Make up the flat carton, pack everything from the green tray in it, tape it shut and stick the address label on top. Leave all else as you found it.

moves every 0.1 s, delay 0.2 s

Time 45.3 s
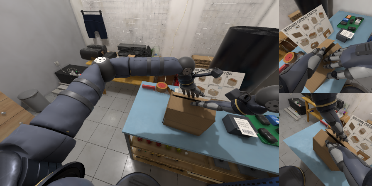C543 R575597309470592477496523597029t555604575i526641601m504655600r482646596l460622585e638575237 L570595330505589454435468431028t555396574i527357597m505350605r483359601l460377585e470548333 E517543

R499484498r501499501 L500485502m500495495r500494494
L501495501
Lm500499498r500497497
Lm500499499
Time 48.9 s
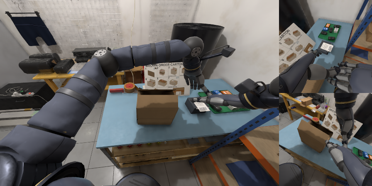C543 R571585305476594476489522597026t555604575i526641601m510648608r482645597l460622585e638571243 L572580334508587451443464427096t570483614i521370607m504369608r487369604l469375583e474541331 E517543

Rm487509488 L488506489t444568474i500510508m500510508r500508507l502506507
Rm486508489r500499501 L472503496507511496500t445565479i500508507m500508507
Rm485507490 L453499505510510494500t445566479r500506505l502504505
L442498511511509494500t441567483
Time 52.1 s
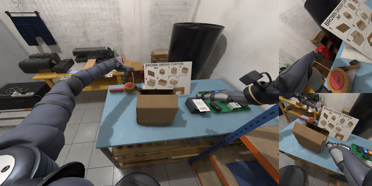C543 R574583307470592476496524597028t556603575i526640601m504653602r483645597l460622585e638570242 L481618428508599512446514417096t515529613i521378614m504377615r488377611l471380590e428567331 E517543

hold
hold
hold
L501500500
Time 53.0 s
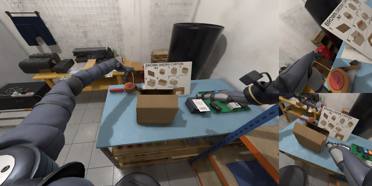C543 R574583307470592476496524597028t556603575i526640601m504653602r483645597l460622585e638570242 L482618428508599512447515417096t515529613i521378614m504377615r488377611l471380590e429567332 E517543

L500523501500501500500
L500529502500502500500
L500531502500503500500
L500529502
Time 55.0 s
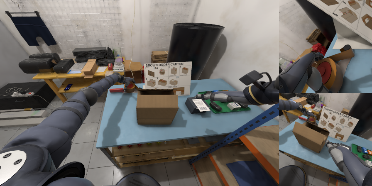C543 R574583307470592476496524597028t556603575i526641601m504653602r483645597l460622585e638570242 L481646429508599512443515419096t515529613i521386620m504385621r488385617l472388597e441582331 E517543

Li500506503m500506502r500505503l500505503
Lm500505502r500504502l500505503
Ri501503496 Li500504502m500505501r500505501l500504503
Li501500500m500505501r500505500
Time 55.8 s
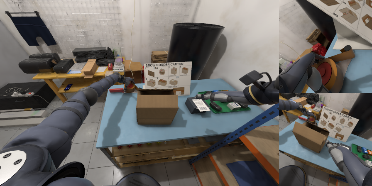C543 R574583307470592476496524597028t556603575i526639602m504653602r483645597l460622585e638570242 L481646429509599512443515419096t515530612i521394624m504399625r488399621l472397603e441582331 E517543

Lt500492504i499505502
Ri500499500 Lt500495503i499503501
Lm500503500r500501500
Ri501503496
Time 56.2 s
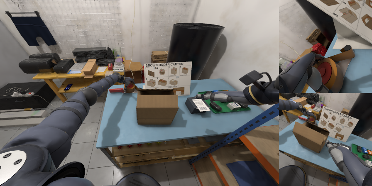C543 R574583307470592476496524597028t556603575i526641600m504653602r483645597l460622585e638570242 L481646429508599512443515419096t515528613i521395624m504398625r488401621l472401605e441582331 E517543

Li500503501
hold
Ri500504495
hold
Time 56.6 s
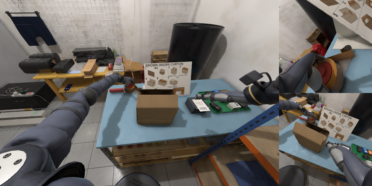C543 R574583307470592476496524597028t556603575i527640601m504653602r483645597l460622585e638570242 L481646429508599512443515419096t515529614i521395624m504398625r488401621l472402606e441582331 E517543

hold
hold
Lt499497502
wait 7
Ri500499500
Ri501503496
Lt501496502m500502501
hold
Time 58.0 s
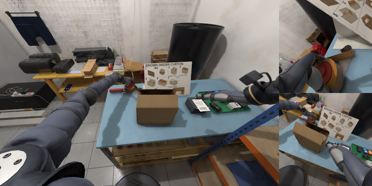C543 R574583307470592476496524597028t556603575i526640601m504653602r483645597l460622585e638570242 L481646429508599512443514419096t514530613i521395625m504398625r488401621l472402606e441582331 E517543

Ri500503496
Ri500503496 Lt500497501i500502500
Ri500499500 Lt500499501i500501500m500501500l500499500
Ri500503496 Lt500501500i500499500m500499500r500499500
Lt500502498i500497499m500497500r500497500l500498499
Lt500502498i500496498m500496500r500496500l500497499
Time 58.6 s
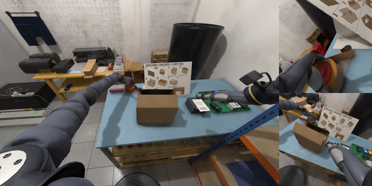C543 R574583307470592476496524597028t556603575i526640601m504653602r483645597l460622585e638570242 L481646429508599512443515419096t515530613i521396624m504398626r488401621l472401605e441582331 E517543

Lt500503497i500494497m500496499r500496500l500497498
Li500493496
Ri500499500 Lt500501498i500493496
Ri501503496 Lt500501498i500493495
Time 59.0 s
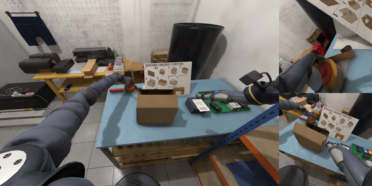C543 R574583307470592476496524597028t556603575i526641600m504653602r483645597l460622585e638570242 L481646429508599512443515419096t515533610i521393624m504394626r488397621l472400605e441582331 E517543

Li500496497
Li500502500
Ri500503496 Lt501499500
Lt501498501
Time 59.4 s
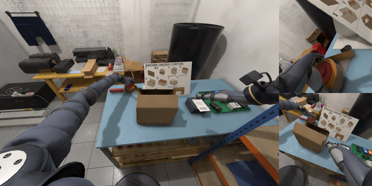C543 R574583307470592476496524597028t556603575i526640602m504653602r483645597l460622585e638570242 L481646429508599512443515419096t515535607i521387621m504393625r488396621l473401605e441582331 E517543

Ri500499500
Ri500503496 L500499500t502498502
L500498500
L500497500t501498502e498495501
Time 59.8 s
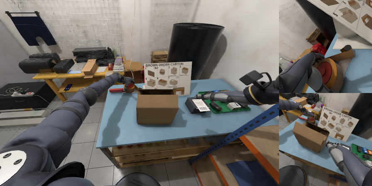C543 R574583307470592476496524597028t556603575i526640601m504653602r483645597l460622585e638570242 L481646429508599512443515419096t515535607i521390621m504393625r488396621l473401605e441582331 E517543

L500497500t499499502
L500497500
Lt498500500
Ri500499500 Li500491494m500491494r500492497l499491494
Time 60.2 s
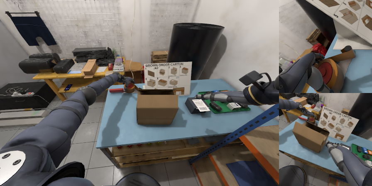C543 R574583307470592476496524597028t556603575i526641601m504653602r483645597l460622585e638570242 L481645429508599512443515419096t517534608i521390621m504393625r488396621l473401605e440581331 E517543

Ri501503496 Lt500499501m500488492r500485493l500486491
Lt500497503i500492495m500489493r500488494l499483487
Lt500496504r500490494
Ri500503496 Lt500496503
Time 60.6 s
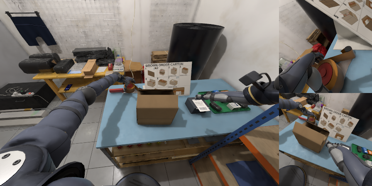C543 R574583307470592476496524597028t556603575i526639602m504653602r483645597l460622585e638570242 L481645429508599512443515419096t515534609i521383617m504385620r488388618l473394601e440581331 E517543

Ri500499500 L499500500t500496502
Ri500503496
hold
hold
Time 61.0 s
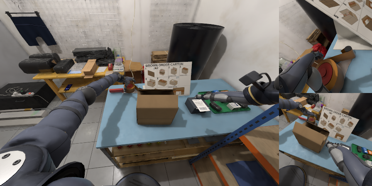C543 R574583307470592476496524597028t556603575i526640602m504653602r483645597l460622585e638570242 L481645429508599512443515419096t515528614i521380615m504380617r488379612l472385594e440581331 E517543

Lt500496503i500506504m500505504r500505504l500505504
Ri500499500 Lt500495503
Ri500503496 Li500506504m500505504r500506504l499506504
Lt500497501i500506503m500506503r500506504l499508505
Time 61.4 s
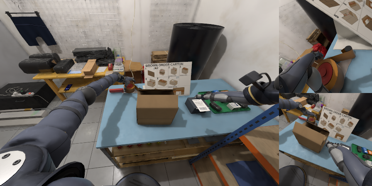C543 R574583307470592476496524597028t556603575i526641600m504653602r483645597l460622585e638570242 L481645429508599512443515419096t515526615i521381616m504381618r488379613l472387596e440581331 E517543

Lt500498501i500506503m500506503r500506503
Lt500498502i500505503m500506503r500506503l500505503
Lt500497502i500503502m500505503r500506503l500505503
Ri500499500 Lt500497502i500504502m500505502l500505502
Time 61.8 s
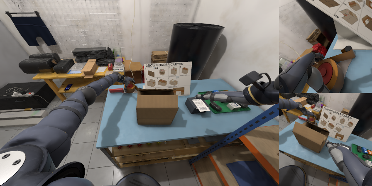C543 R574583307470592476496524597028t556603575i526641601m504653602r483645597l460622585e638570242 L481645429508599512443515419096t515521618i521389621m504387622r488386618l472399604e440581331 E517543

Lt500494503i500505502m500505501r500505501
Ri501503496 Lt500499500m500505500r500505500l500503501
Lm500505500r500505500l500510502
Lt500490503m500502501l500493497
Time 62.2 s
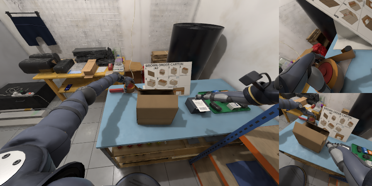C543 R574583307470592476496524597027t556603575i526638603m504653602r483645597l460622585e638570242 L481645429508599512443515419096t515518620i521395624m504395625r488394622l472406607e440581331 E517543

Lt500473506i500510503m500505501
Lt501457505i500519504m500510501
Ri500503496 Lt501456503i499523504m501514501r500507501
Li499525504m501516500
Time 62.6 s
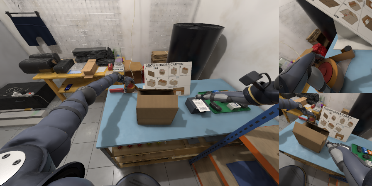C543 R574583307470592476496524597028t556603575i527640601m504653602r483645597l460622585e638570242 L481645429508599512443515419096t515514622i521395624m504396626r488399622l472403606e440581331 E517543

Lm501517500
Lr500508501
hold
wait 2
Lt499460501m501519501r501509502
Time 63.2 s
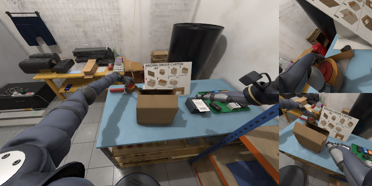C543 R574583307470592476496524597028t556603575i526640601m504653602r483645597l460622585e638570242 L481645429508599511443514419096t516511623i521394624m503394625r487398621l472400605e440581331 E517543

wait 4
Rm500500501 Lt497462501i498528505r501509502
Rt502499501i499485509m500490509r500496504l500500501
Rt506496502i498460512m500466518r501479514l501491508
Rt506495503i497448505m500444512r503455515l505471514
Rt504495504i498460494m500451500r503448504l507457507
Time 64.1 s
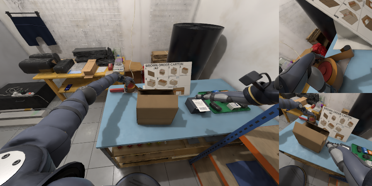C543 R574583307470592476496524597026t556603575i526638604m504651605r483644598l460623585e638570242 L481645429508599511443514419096t516510623i521394624m503394625r487397622l472400605e440581331 E517543

Rt504495503i499482494m501470494r502459494l506460497
Rt503497502i500493496r501479493l503477493
Rm500494497 Lt497462501m502520501
Rl501497498
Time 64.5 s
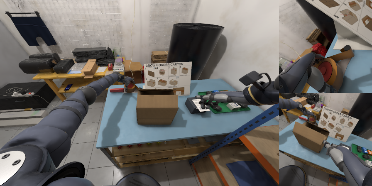C543 R574583307470592476496524597000t562597579i523583607m505590614r486587609l467578596e638570242 L481644429508599511443514419096t515510623i521394624m503394625r487397622l472400605e440581331 E517543

L500497500
L500492501
L500482501
L501470500
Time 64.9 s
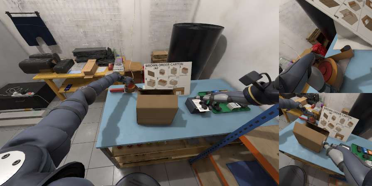C543 R574583307470592476496524597000t564596580i523581605m505585611r487579606l469569591e638570242 L481644428508599511443514419096t515510623i521393624m503393625r487397622l472400605e439581331 E517543

L500467500t496464501i499528505r502508501
L500475499
R498499501501499500500 L499481497503502499500
R495497504502497500500 L498479491509507497500
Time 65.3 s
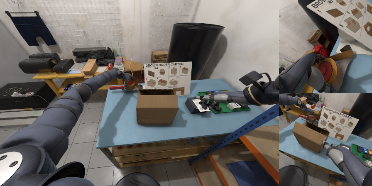C543 R574583307470592476496524597000t564596580i523581605m505585611r487579606l469569591e638570242 L481635429508599512443515419096t515510623i521393624m503393625r488397622l472400605e435576331 E517543

R492496505503495500500 L495475486513510496500
R490495505503495499500 L494474484514511496500e461498484
R491495505503495499500 L495474484514511496500e467500485
R493496505504495500500 L497476485514511496500e472505484
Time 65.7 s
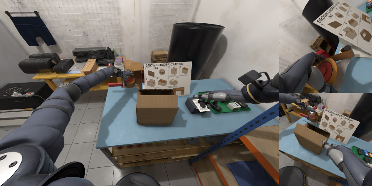C543 R573582309470593477492522597000t564596580i523581605m505585611r487579606l469569591e637571244 L480626425513597523437526427096t515510623i522393624m504393625r488396622l472400605e422574328 E517543

R493496506504494500500 L497477485514512496500i498529505r501509502e477509485
R492495506503494500500 L496476485514512496500e480510485
R491495506503495500500 L495476485514511496500
R491496505504495499500 L495476485514511496500t497465502
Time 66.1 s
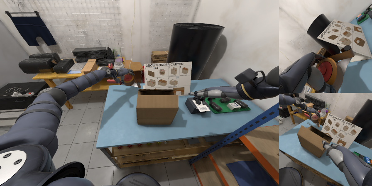C543 R569581312473594479484517597000t564596580i523581605m505585611r487579606l469569591e636571248 L479615420524589540427544447096t515510623i522393624m504393625r488396622l472400605e409576321 E517543

R492496505504494499500 L496476485514512497500
R492495506504494500500 L496477485514512497500
R492495506504494500500 L496477485513512497500
R492495506504494500500 L496478485513512497500
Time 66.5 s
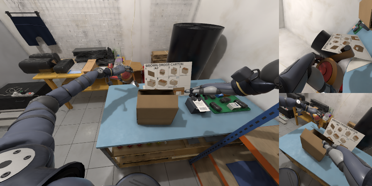C543 R565579315476595482475512596000t564596580i523581605m505585611r487579606l469569591e634571253 L478605414537577552423557471096t515510623i522394624m504393625r488397622l472400605e403582314 E517543

R492495506504494500500 L497478485514512497500
R491494506504494500500 L497478485514512497500t497465502
R491494506504494500500 L498478485514512497500i497529505e499505496
R492495506504494499500 L498479485513512497500
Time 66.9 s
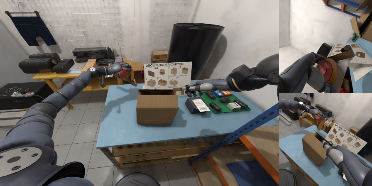C543 R562577318477596485466506594000t564596580i523581605m505585611r487579606l469569591e632571257 L476594407550563559423564498096t515511623i522394624m504394626r488397622l472400605e400587310 E517543

R492495506504494499500 L497479485513512498500
R491494507504494500500 L497479485514512498500
R491494507504493500500 L498479485514512498500
R492494507505493500500 L499479485513512498500e509507504
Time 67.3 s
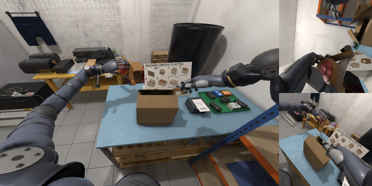C543 R558574321480597489458501591000t564596580i523581605m505585611r487579606l469569591e630571261 L476585401563548561428564525096t515511623i521394624m504394626r488397622l472400605e400590308 E517543

R494495505504495500500 L499483488510510498500
L500493494505505499500
R499499499 Lt496466502i498530505m502520501
R500500499500500500500
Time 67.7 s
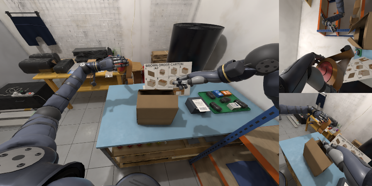C543 R554572325481598493449496586000t564596580i523581605m505585611r487579606l469569591e627571265 L475576395575534557436559548096t516511623i521394624m504394626r488397622l472400605e403592309 E517543

hold
R498498501501498500500 L500494496503503500500
R494496504503495500500 L499486489509508499500
R491494507505493499500 L499480485513511498500
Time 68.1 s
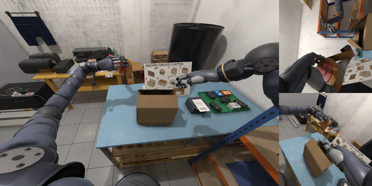C543 R554572325481598493449496586000t564596580i523581605m505585611r487579606l469569591e627571265 L475575394576533556437559551096t516511623i521394624m504394626r488397622l472400605e403592310 E517543

R491493507505492499500 L499479484514512498500
R491493507505492500500 L500479484514512498500
R491492507505492500500 L500479483513512499500
R490492507506491499500 L501480483513513499500i497531505e512496511
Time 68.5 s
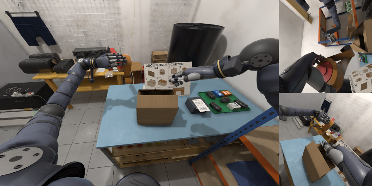C543 R551569328482598498440491579000t564596580i523581605m505585611r487579606l469569591e625571269 L475567388585521548448549570096t516511623i521394624m504394626r488398622l472400605e406591312 E517543

R490492508506491499500 L501481482513513499500e514497512
R490492509506490500500 L502482482513513499500e512494511
R491491509506490500500 L503481482513513499500
R491491509507490499500 L504481481513513499500
